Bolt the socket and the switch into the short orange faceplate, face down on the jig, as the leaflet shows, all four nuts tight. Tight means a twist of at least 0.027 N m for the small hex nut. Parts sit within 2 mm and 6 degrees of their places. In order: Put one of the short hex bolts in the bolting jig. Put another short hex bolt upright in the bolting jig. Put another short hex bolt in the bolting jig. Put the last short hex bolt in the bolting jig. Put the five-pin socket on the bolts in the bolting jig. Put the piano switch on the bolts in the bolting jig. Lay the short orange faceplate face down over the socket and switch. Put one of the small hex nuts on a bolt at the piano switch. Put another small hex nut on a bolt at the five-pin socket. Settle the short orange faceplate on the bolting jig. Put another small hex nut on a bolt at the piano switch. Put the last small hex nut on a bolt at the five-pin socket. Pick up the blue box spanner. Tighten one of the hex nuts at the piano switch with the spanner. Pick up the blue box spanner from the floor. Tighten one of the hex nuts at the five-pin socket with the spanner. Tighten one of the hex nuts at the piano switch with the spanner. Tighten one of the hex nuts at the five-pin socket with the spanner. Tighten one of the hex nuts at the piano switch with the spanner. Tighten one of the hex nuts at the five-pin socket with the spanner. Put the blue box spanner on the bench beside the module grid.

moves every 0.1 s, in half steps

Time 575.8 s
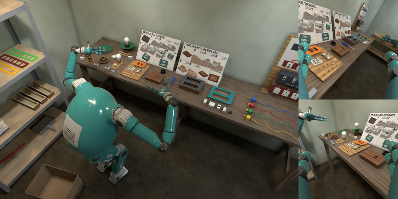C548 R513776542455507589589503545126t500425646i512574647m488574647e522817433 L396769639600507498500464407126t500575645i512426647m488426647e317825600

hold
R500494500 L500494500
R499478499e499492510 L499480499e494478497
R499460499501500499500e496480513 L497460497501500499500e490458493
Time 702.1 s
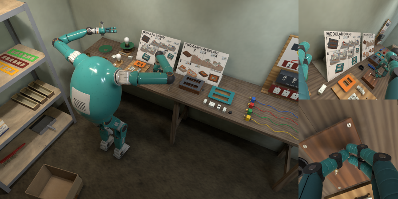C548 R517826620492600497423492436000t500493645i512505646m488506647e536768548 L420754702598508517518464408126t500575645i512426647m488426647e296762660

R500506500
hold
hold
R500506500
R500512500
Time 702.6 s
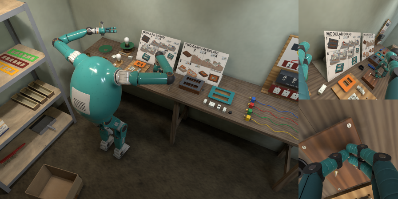C548 R517827619493600497423492436000t500493645i512505646m488506647e536768548 L420754702598508517518464408126t500575645i512426647m488426647e296761660

hold
hold
R499500501
hold
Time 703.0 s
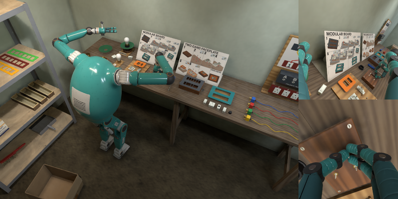C548 R517828619493600497423492436000t500493645i512505646m488506647e536769548 L420754702598508517518464408126t500575645i512426647m488426647e296761660

hold
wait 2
R499500499499500499500
hold
hold
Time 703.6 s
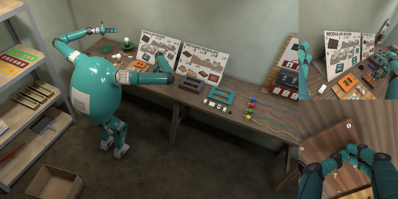C548 R516828619493600496423493436000t500493645i512505646m488506647e536769548 L420754702598508517518464408126t500575645i512426647m488426647e296761660

hold
R500502500
R500504500
R500504500
R500504500
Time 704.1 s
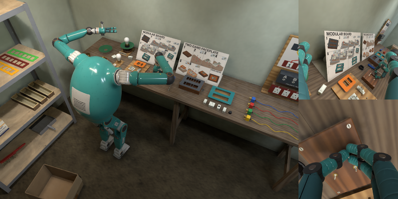C548 R516829619493600496423492436000t500493645i512505646m488506647e536769548 L420754702598508517518464408126t500575645i512426647m488426647e296761660

hold
hold
R500504500
hold
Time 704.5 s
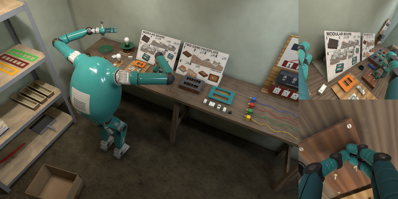C548 R516829620493600497423493436000t500493644i512505646m488506647e536769548 L420754702598508517518464408126t500575645i512426647m488426647e296761660

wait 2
Rm500499500
Rt500499500i500501500m500501500
Rt500497500i500503500m500502500
Rt500496500i500504500m500504500
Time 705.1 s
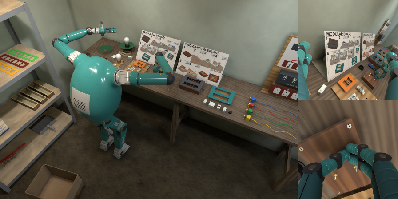C548 R516829619493600497423493436000t500493644i512506646m488507647e536769548 L420754702598508517518464408126t500575645i512426647m488426647e296761660

hold
Rt500496501m500504500
Rt500496501
Rt500496501i500501500
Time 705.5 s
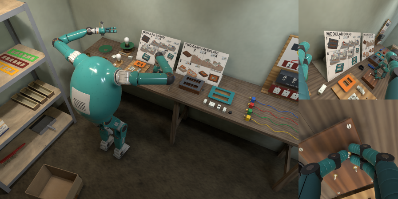C548 R516829619493600496423493436001t500491644i512509646m488510646e536769548 L420754702598508517518464408126t500575645i512426647m488426647e296761660

Rt500496501
Rt500496502
R500500500t500496502
hold
R501496501t500496502m500499500
R501488501t500493502i500503500m500503500
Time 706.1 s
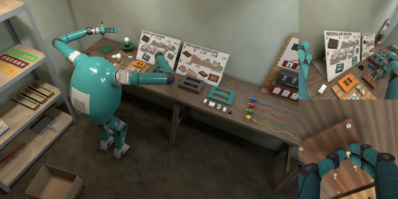C548 R516828619493600496423492436005t500488645i512509646m488511646e536769548 L420754702598508517518464408126t500575645i512426647m488426647e296761660

R500478500i500504500
R500472500t500498500i500504501
R500482500t500501500
R500494500
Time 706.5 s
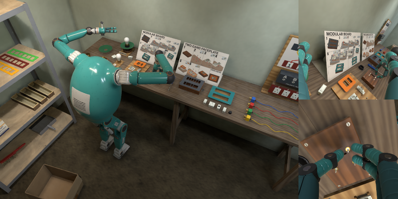C548 R516824620493600496423493436012t500484646i512513647m488514646e536767549 L420754702598508517518464408126t500575645i512426647m488426647e296761660

hold
hold
R496490502500506500500
R489480506503516500500t500496500i500504500m500504500
R475480518507536496500t500488500i500513500m500512500e500490508
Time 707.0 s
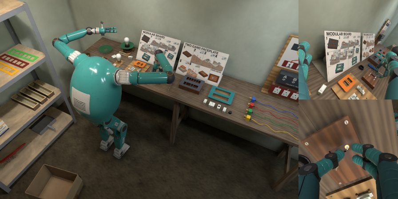C548 R516822620493600497421493439012t500485646i512514647m488514646e536766549 L420754702598508517518464408126t500575645i512426647m488426647e296761660

R460486528511554494500t500485500i500515500m500515500
R449492534513566495500
R446494537516572498500i500507500
R446496537517576500500
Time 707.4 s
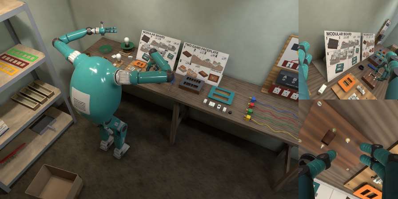C548 R505819627499600509401500483041t500470646i512528647m488529646e535768554 L420754702598508517518464408126t500575645i512426647m488426647e296761660

R444496535518576501500
R443496537520576505500
R444498538519574509500
R444498538516574512500
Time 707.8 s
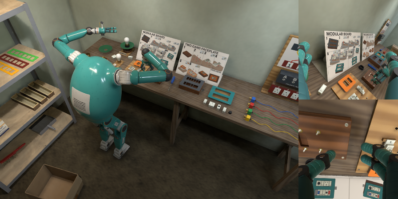C548 R493819636505598521408496538043t500469646i512530647m488529646e532773562 L420754702598508517518464408126t500575645i512426647m488426647e296761660

R444498538512576514500
R446500540507576515500
R446502540502576518500
R444502541498576520500
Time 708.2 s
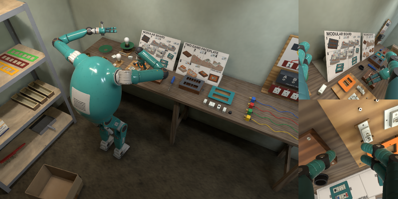C548 R483819643507597524438486577043t500469646i512530647m488529646e525779577 L420754702598508517518464408126t500575645i512426647m488426647e296761660

R446502542495574520500e459496569
R447504541491574519500e462478566
R447504541489576517500e459476566
R446506540488576516500e456474563
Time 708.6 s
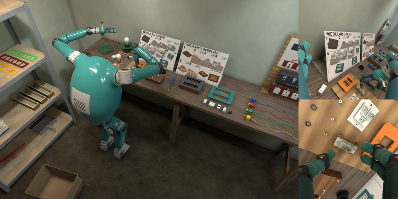C548 R469819653504599513499487599043t500469646i512530647m488529646e516777592 L420754702598508517518464408126t500575645i512426647m488426647e296761660

R447504541488574513500e452478559
R450506538488570510500e448494552
R454514534489564509500
R469518523493544504500
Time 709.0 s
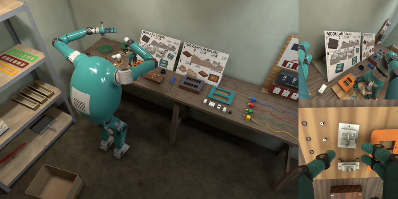C548 R458821661501600501550499587043t500469646i512530647m488529646e505775603 L420754702598508517518464408126t500575645i512426647m488426647e296761660

R485520513497522503500
R496514504500508500500
R500506500500502500500
hold
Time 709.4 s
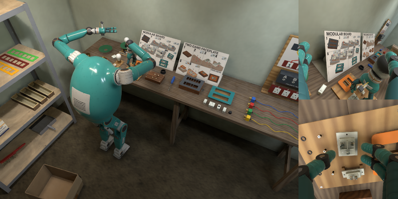C548 R456824662500600500559500581043t500469646i512530647m488529646e502777605 L420754702598508517518464408126t500575645i512426647m488426647e296761660

hold
hold
R500514500
R500526500500502500500
R499528499
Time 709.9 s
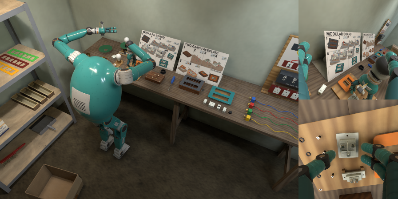C548 R456827662500600499559501581043t500469646i512530647m488529646e502779604 L420754702598508517518464408126t500575645i512426647m488426647e296761660

R500524500
R500524500
R500522500
R500512500
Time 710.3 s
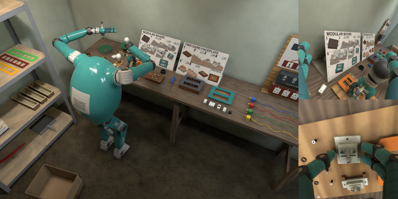C548 R456832662500600499559501581043t500469646i512530647m488529646e501781604 L420754702598508517518464408126t500575645i512426647m488426647e296761660

R500504500
hold
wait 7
Rt500506500i500495500m500495500
hold
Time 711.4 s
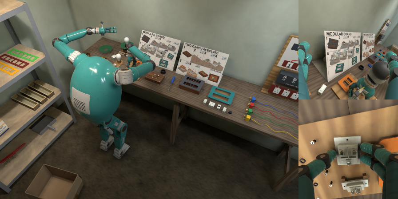C548 R456833662500600500559500581039t500472646i512528647m488528646e501782604 L420754702598508517518464408126t500575645i512426647m488426647e296761660

Rt500506500i500495500
Rt500501499i500499499m500495500
Rm500495500
Ri500501500m500495500
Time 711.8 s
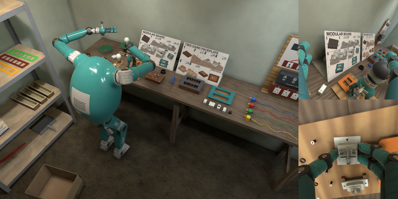C548 R456832662500600500559500581033t500474645i512525646m488523646e501782604 L420754702598508517518464408126t500575645i512426647m488426647e296761660

R501498499m500495500
R501494499m500499500
R500484500t500505499i500496499m500497499
R499472501t500510497i500493498m500495498
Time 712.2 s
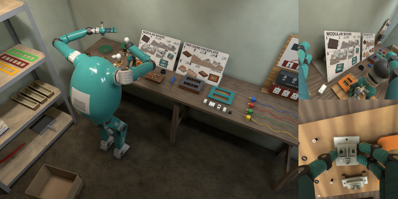C548 R456831662500600500559500581033t500474645i512526647m488522647e502781604 L420754702598508517518464408126t500575645i512426647m488426647e296761660

R500466500t500512497i500492498m500493498
R500466500t500509497m500491497
R500474500t500509498i500494499m500489497
hold
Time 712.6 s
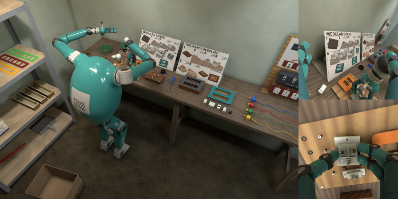C548 R456824662500600500559500581029t500476645i512523646m488523647e502778605 L420754702598508517518464408126t500575645i512426647m488426647e296761660

hold
R500500500
hold
R501494499500498500500
R503486497500496500500
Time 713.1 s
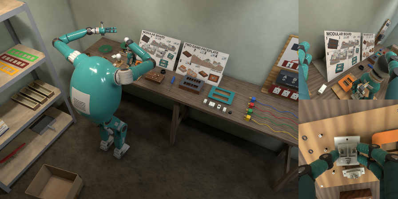C548 R456823662500600500558500581029t500476645i512522646m488522647e502777605 L420754702598508517518464408126t500575645i512426647m488426647e296761660

R515482490500484500500
R538484478500466500500e536478476
R553490468500454500500e554464463
R559494465500446500500e555468456
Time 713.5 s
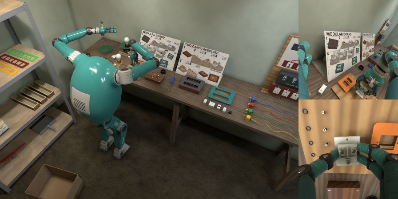C548 R463820658500600500539500592029t500476645i512522646m488522647e509772600 L420753702598508517518465408126t500575645i512426647m488426647e296761660

R558498462500444500500
R558498462499444499500
R561500462499442499500
R561500462497442500500
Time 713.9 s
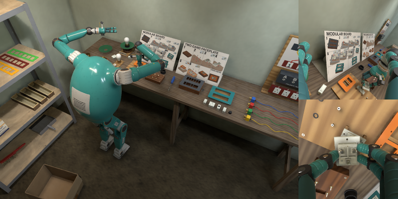C548 R478820649500600500492500600029t500476645i512522646m488522647e520770589 L420754702598508517518464408126t500575645i512426647m488426647e296762660

R560500463497442500500
R561500465500444500500
R561500465500444500500
R561500462499442499500
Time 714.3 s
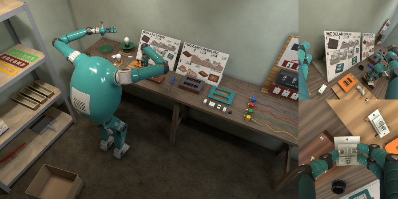C548 R491820641500600500451500587029t500476645i512522646m488522647e527768577 L420754702598508517518464408126t500575645i512426647m488426647e296762660

R560500463499442499500
R560502463500442500500
R559504465500444500500
R556506465499448499500
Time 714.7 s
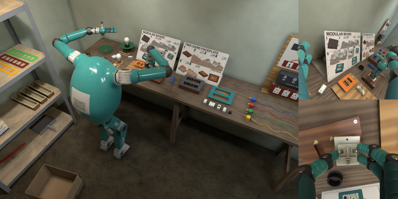C548 R504820633500600500419500559029t500476645i512522646m488522647e533766565 L420754702598508517518464408126t500575645i512426647m488426647e296762660

R542510473499460499500
R525518485500476500500
R510516496500490500500
hold
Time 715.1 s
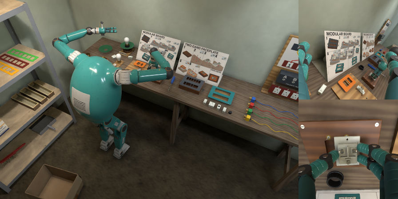C548 R509823630500600500411500546029t500476645i512522646m488522647e534765559 L420754702598508517518464408126t500575645i512426647m488426647e296761660

R500502500
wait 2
R501500501496500504500
R503500503493498510500
R503500503492498512500
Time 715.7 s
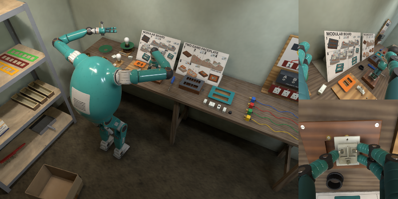C548 R509823630496600497411498545029t500476645i512522646m488522647e534766560 L420754702598508517518464408126t500575645i512426647m488426647e296761660

R504500501492500509500
R504500501494500506500
Re500494503
hold
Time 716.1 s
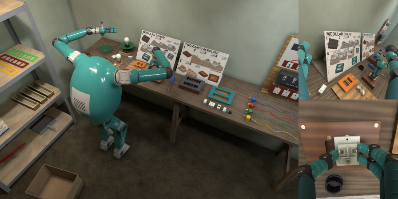C548 R510824630492599493411496545029t500476645i512522646m488522647e533766562 L420754702598508517518464408126t500575645i512426647m488426647e296761660

hold
R500500500
R500502500
hold
hold
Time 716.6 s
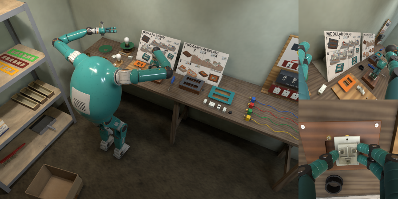C548 R510824630492599493411496545029t500476645i512522646m488522647e533766562 L420754702598508517518464408126t500575645i512426647m488426647e296761660

hold
Rm500488496
R497502500
hold
R500504500
hold
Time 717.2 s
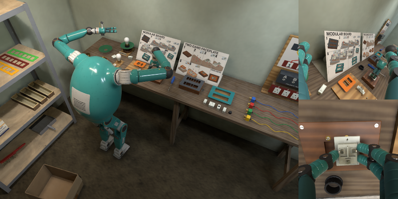C548 R510824630492599493411496545029t500476645i512522646m488522647e533766562 L420754702598508517518464408126t500575645i512426647m488426647e296761660

R500504500
hold
R500502500
hold
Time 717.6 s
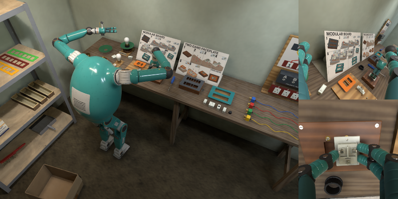C548 R510825630492599493411496545029t500476645i512522646m488522647e533766562 L420754702598508517518464408126t500575645i512426647m488426647e296761660

hold
R500504500
R500506500
R500508500
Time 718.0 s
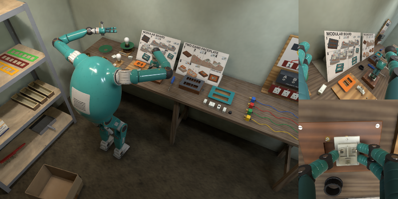C548 R510825630492599493411496545029t500476645i512522646m488522647e533767562 L420754702598508517518464408126t500575645i512426647m488426647e296761660

R500508500
R501508499
R501508499
hold
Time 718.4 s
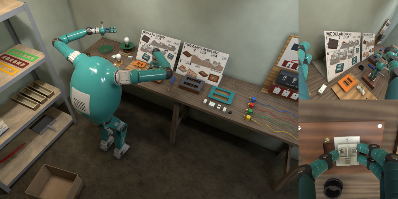C548 R510827630492599493411496545029t500476645i512522646m488522647e533767562 L420754702598508517518464408126t500575645i512426647m488426647e296761660

hold
hold
Rt500505499i500497499m500494498
Rt500501500i500499500m500499500
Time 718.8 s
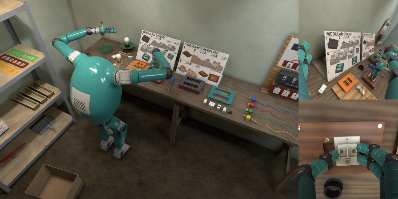C548 R510827630492599493411496545030t500476645i512522646m488522647e533767562 L420754702598508517518464408126t500575645i512426647m488426647e296761660

Rt500498500i500502500m500502500
Rt500497500i500503500m500503500
Rt500496500i500504500m500505500
Ri500504500
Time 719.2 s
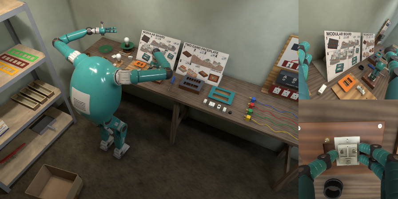C548 R510827630492599493411496545037t500472645i512526646m488526647e533767562 L420754702598508517518464408126t500575645i512426647m488426647e296761660

Rm500504500
Rt500499500i500502500
Rt500499500
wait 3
Ri500501501
hold
R500498500i500501500
R500494500
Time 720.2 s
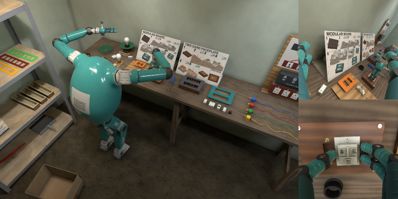C548 R510827630492599493411496545042t500470645i512529647m488529647e533767562 L420754702598508517518464408126t500575645i512426647m488426647e296761660

R499488501
R500480500
R500472500
R500468500
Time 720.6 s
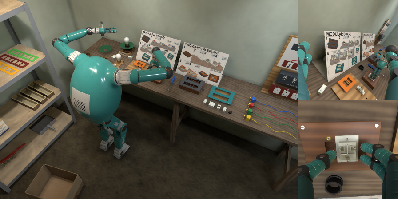C548 R510824630492599493411496545042t500470645i512529646m488529647e534766562 L420754702598508517518464408126t500575645i512426647m488426647e296761660

R500474500
hold
hold
hold
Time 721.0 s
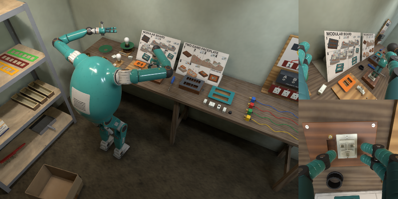C548 R510820630492599493411496545042t500470645i512529646m488529647e534764562 L420754702598508517518464408126t500575645i512426647m488426647e296761660

R493498504504494498500
R486496509510484498500t500496500i500504500m500504500
R472494515518468492500t500489500i500510500m500510500
R460496522524454487500t500490500
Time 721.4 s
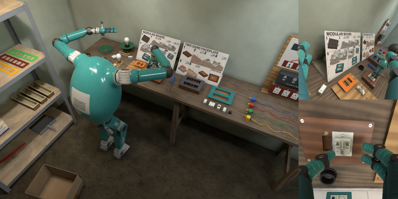C548 R507819632495600500406495533049t500467646i512532646m488532647e534764562 L420754702598508517518464408126t500575645i512426647m488426647e296761660

R450496527528444482500
R447496530528438480500
R446496531521434478500
R443498534511432480500e487498543
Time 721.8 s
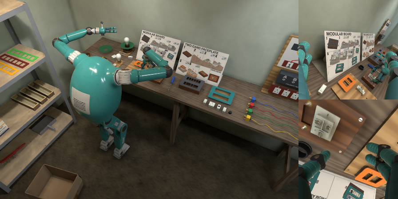C548 R496818639505598519401507488062t500460645i512539646m488538647e533765565 L420754702598508517518464408126t500575645i512426647m488426647e296761660

R441500535500432483500
R442502538491432486500
R444506538483434492500
R447508535476436496500
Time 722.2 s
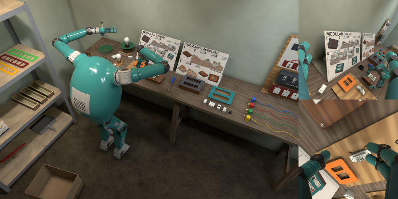C548 R483819647505599516421514440062t500460645i512539646m488538647e527765579 L420754702598508517518464408126t500575645i512426647m488426647e296761660

R450512535475438501500
R456518532477444503500
R471524519486462503500
R487526507493482502500
